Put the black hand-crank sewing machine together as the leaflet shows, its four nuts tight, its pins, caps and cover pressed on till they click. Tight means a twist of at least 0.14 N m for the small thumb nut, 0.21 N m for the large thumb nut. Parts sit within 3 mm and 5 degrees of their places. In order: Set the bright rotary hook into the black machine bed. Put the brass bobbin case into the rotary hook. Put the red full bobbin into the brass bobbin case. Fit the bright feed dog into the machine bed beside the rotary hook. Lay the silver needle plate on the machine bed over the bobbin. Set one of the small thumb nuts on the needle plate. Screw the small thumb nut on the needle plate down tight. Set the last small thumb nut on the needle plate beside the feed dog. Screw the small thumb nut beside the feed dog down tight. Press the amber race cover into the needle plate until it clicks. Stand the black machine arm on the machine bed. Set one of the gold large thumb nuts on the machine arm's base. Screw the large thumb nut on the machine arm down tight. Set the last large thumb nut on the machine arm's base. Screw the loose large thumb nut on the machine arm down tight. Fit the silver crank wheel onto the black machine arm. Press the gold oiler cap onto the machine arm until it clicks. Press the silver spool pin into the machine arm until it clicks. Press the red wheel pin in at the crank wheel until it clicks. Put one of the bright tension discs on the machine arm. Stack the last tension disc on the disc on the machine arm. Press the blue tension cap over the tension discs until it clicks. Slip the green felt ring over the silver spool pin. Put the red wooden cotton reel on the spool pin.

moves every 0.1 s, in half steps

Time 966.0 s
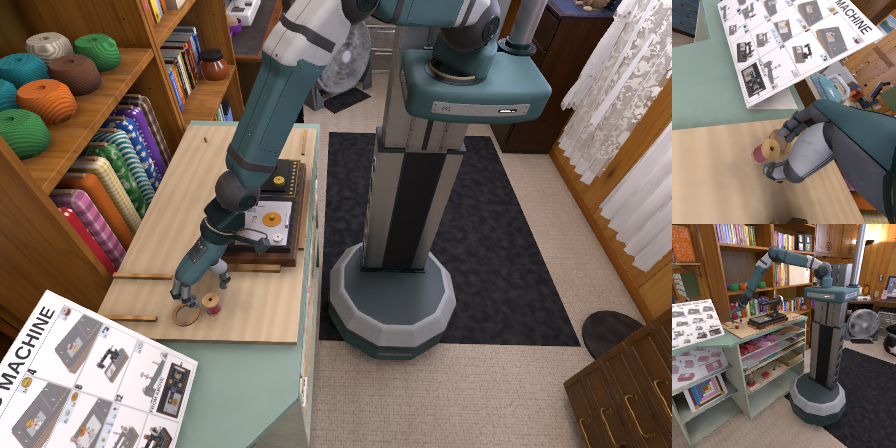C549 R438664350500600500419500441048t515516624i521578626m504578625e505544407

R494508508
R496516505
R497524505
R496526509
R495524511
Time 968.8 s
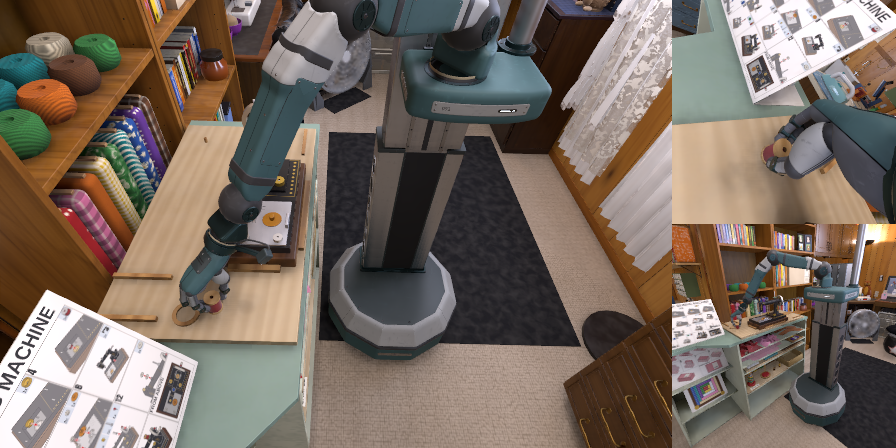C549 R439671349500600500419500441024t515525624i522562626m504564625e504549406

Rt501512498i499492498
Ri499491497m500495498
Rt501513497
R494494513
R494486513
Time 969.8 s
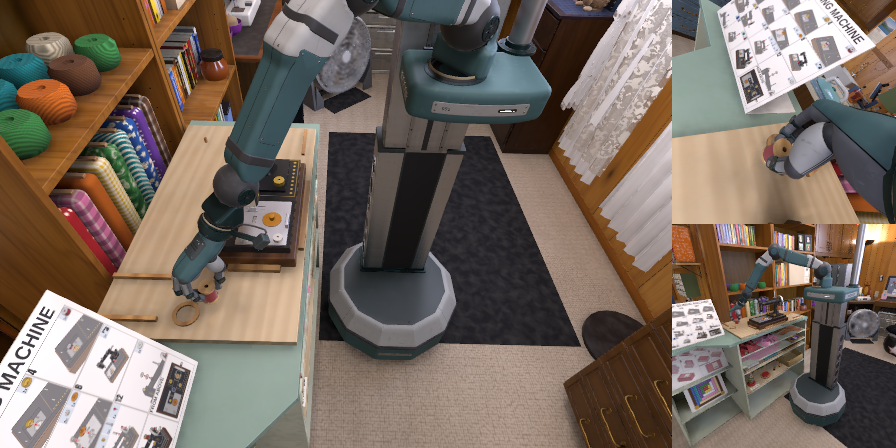C549 R439658349500600500419500441023t515525624i521562625m504563625e506541407

R494402513
R494392517t501516496i500489497
R497390525m500494498
R498394541499502497500
R502404563499506497500
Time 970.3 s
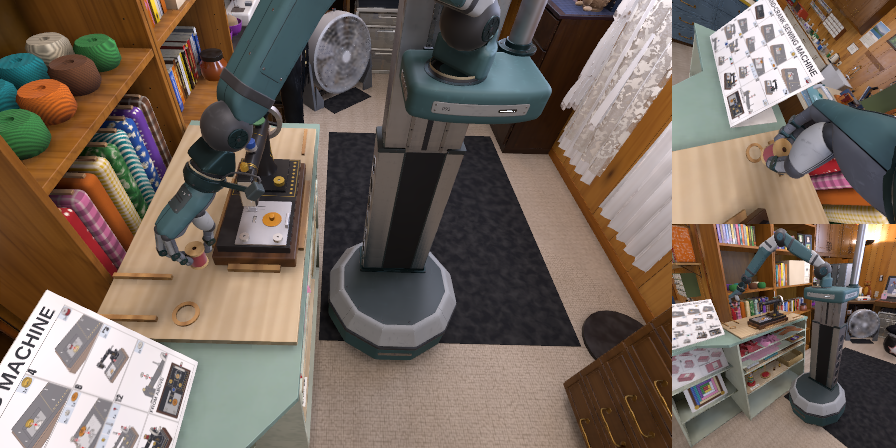C549 R439633351500600500419500442022t515525624i522562626m504563625e514522414

R506418587499508497500
R509436604501510498500
R509450614501510498500
R511458620501512498500
R509460623502514496500
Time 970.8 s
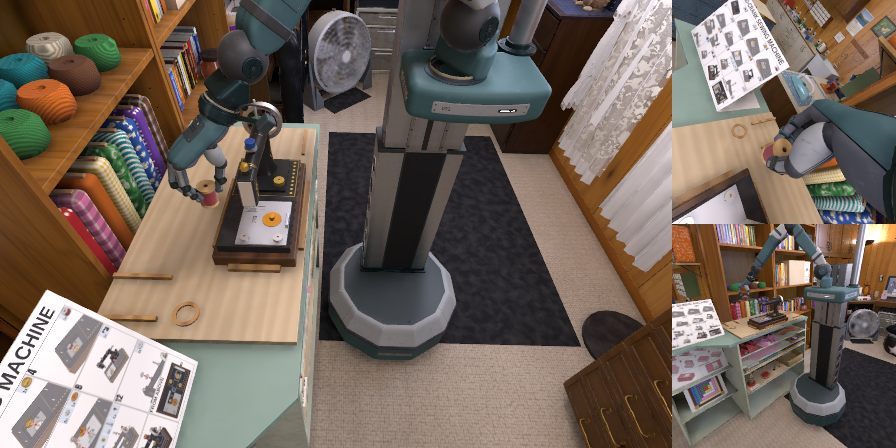C549 R444615376500600500413500451022t515525624i522562626m504563625e524505428

R510460626502514496500
R510460626502514496500
R510460626501516498500
R509460628501518498500
R510460630501518498500
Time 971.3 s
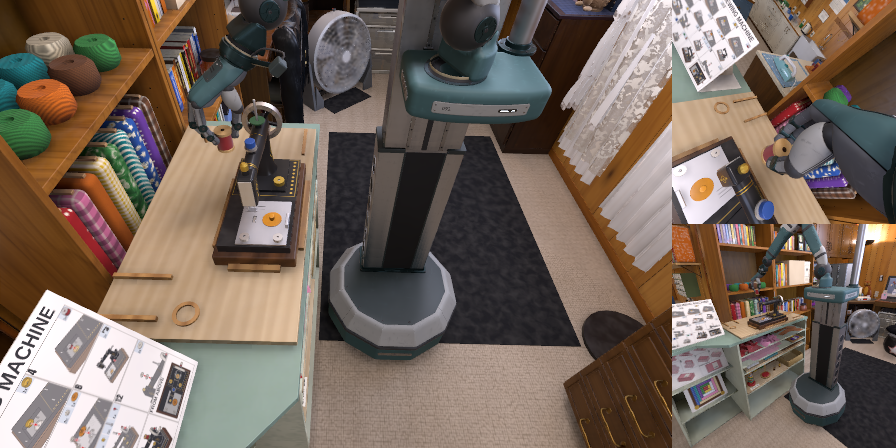C549 R449604403501600502406502465022t515525624i522562626m504563625e536495442

R512460631501518498500
R512460631501520498500
R511462633502520496500
R511462633502522496500t502516496i499489496
R511468633501522498500
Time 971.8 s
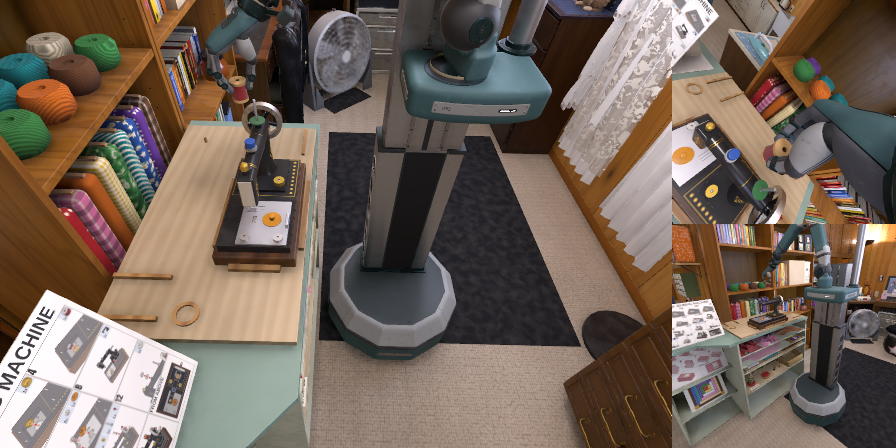C549 R453594427503600502402503481022t515525624i522562626m504563625e549489451

R513478634501522498500
R510502615501518498500
R505534579499510497500
R499552550
R497548534500500500500
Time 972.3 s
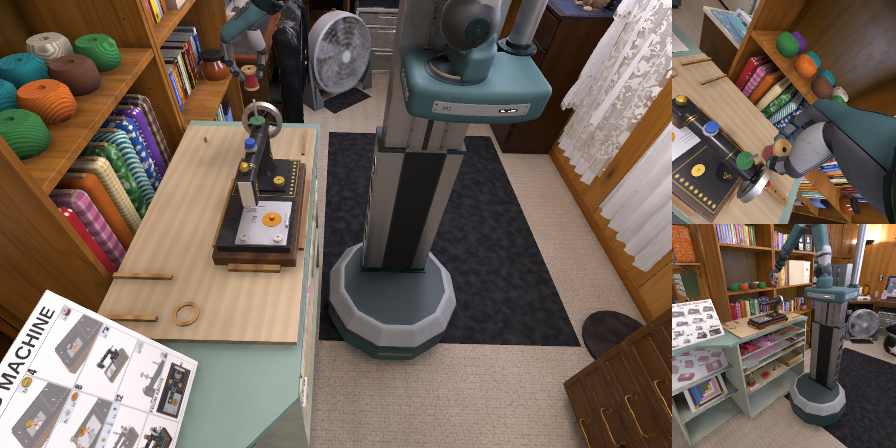C549 R455598444504600503400504494022t515525624i522561626m504563625e551489454

R497532530
hold
hold
R502500523
hold
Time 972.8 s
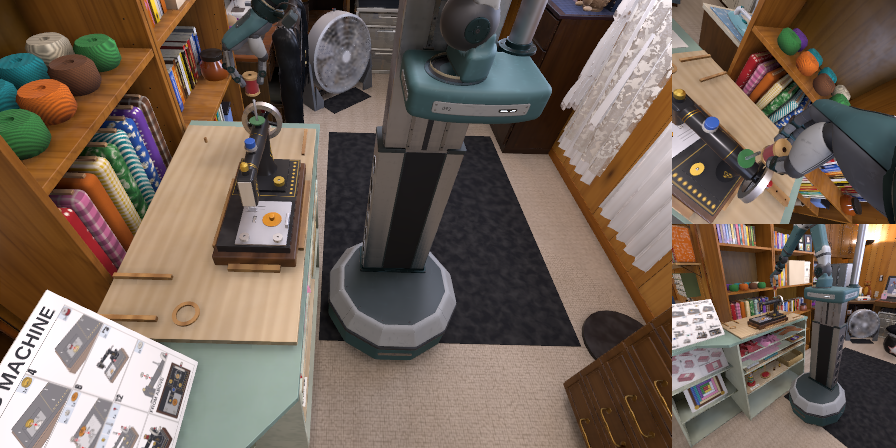C549 R456601445504600503400504494022t515525624i522561626m504563625e549489454

hold
hold
R500502524
hold
hold
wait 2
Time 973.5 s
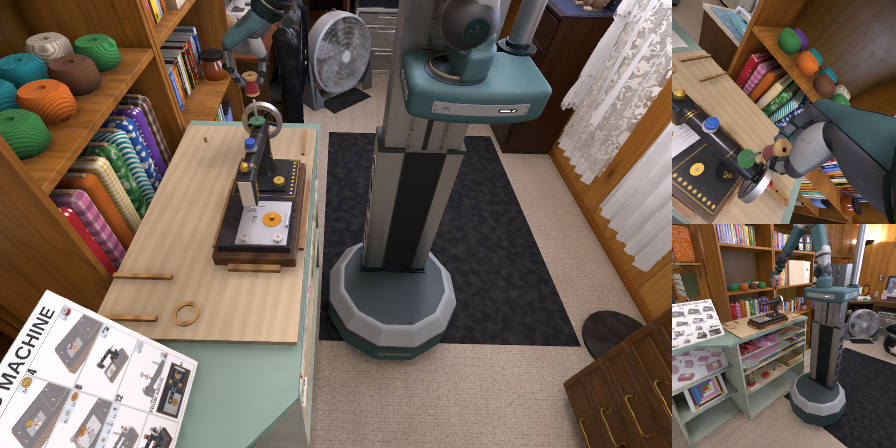C549 R455601445504600503400504494022t515525624i522561626m504563625e548489454

R501502518496500498500
R503504512
R504504511496498498500
R504504511496498498500t503517495m501495498
R503506512496500498500
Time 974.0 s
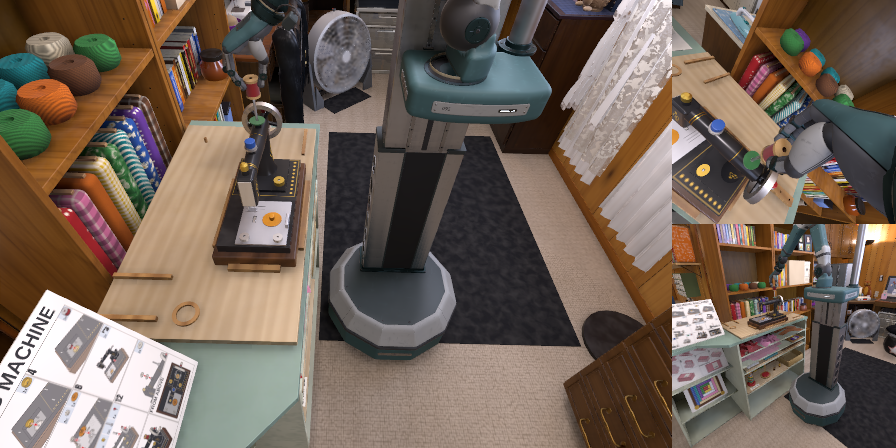C549 R456601442505600502400505494022t516525624i522561626m504563625e548489454

R502508514496500498500
hold
hold
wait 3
R498502523
R497504525
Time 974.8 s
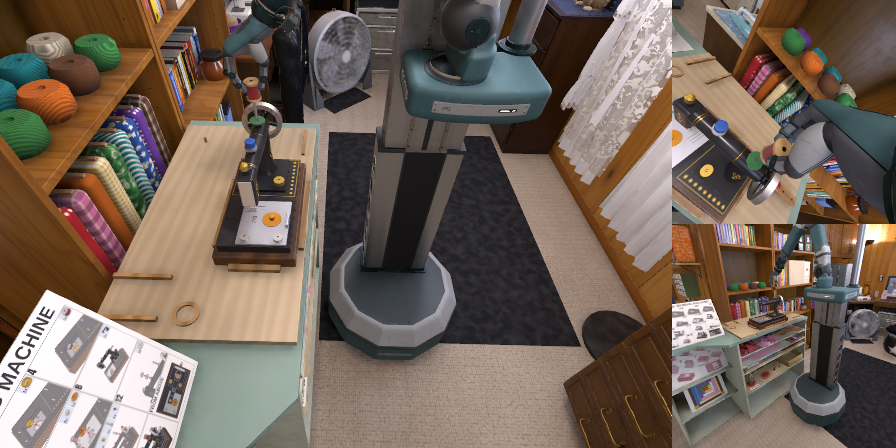C549 R456602441506600501400506494022t517525624i522562626m505563625e548489454

R497506525
R500508524
R500508524
R500508524
R501508522
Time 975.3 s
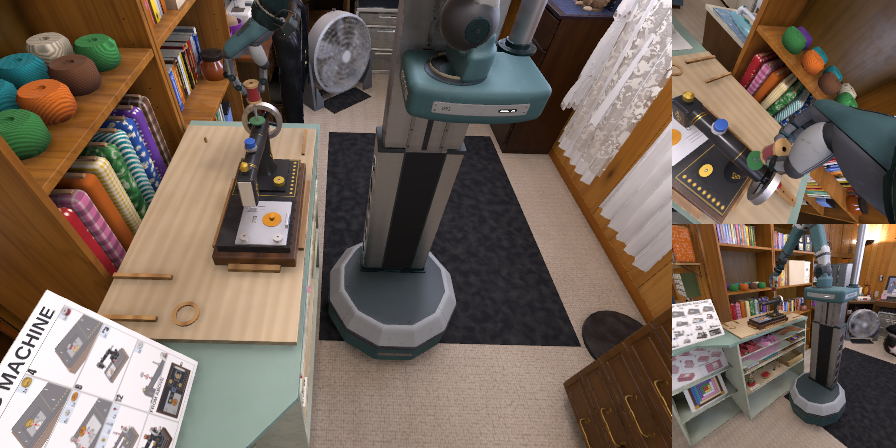C549 R456604442506600501400506495022t517525624i522562626m505563625e547490454

R501510522t501516496
R501510522
R500512524
R498512523
R499510522
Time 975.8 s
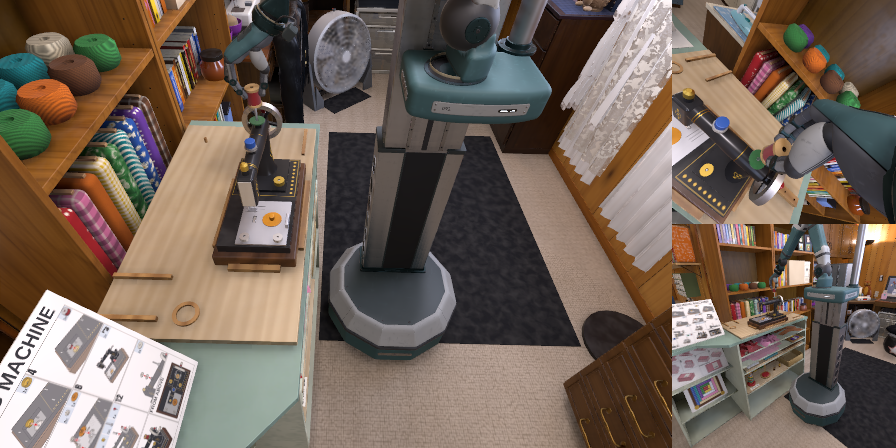C549 R456606442506600501400506495022t516525624i522562626m505563625e545490454

R501510522
R501510522
R500510524
R500510524
R500510524
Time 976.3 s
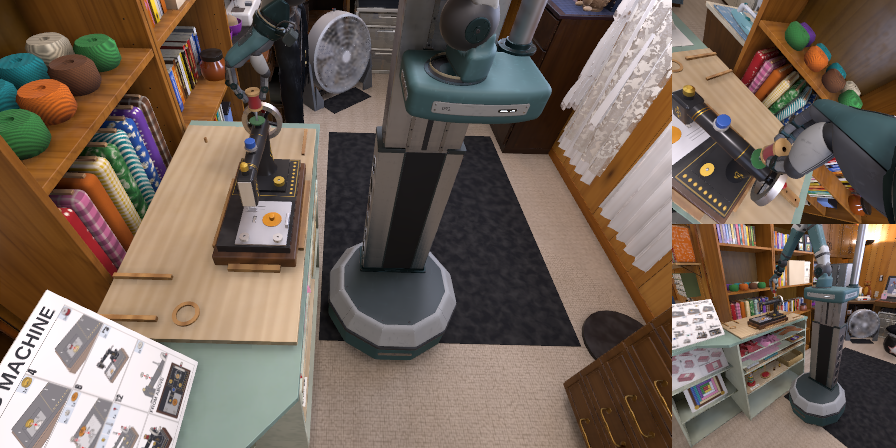C549 R456608442506600501400506495022t516525624i522562626m505563625e543491454

R499510522
R499510522
R501510522
R500510524
R500512524
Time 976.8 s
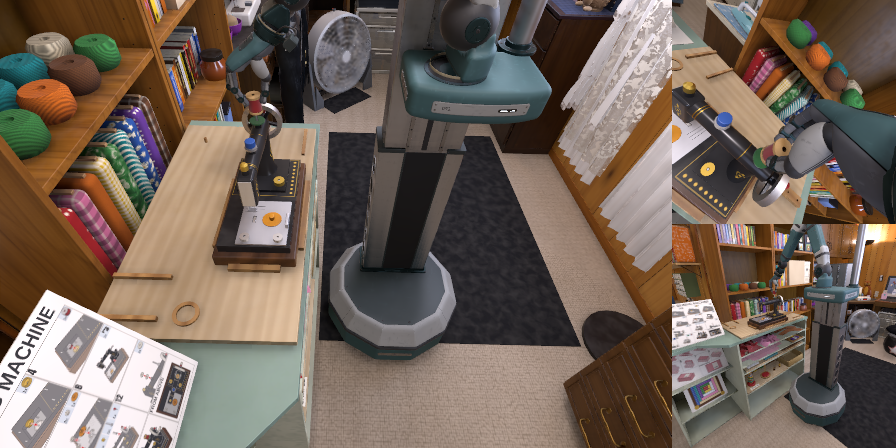C549 R456611442506600501400506495022t516525624i522562626m505563625e541491453

R501512522
R501510522
R499510522
R501510522
R501510522
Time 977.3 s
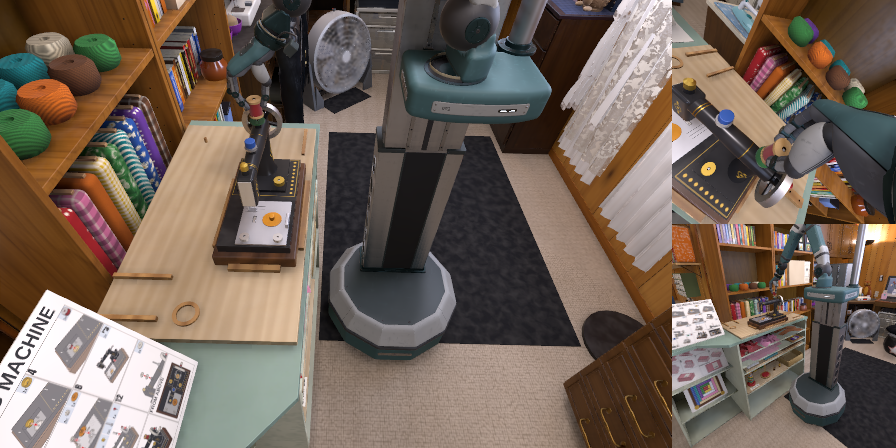C549 R456613442506600501400506495022t516525624i522562626m505563625e539492453

R501510522
R501510522
R501512522
R501512522
R499510522
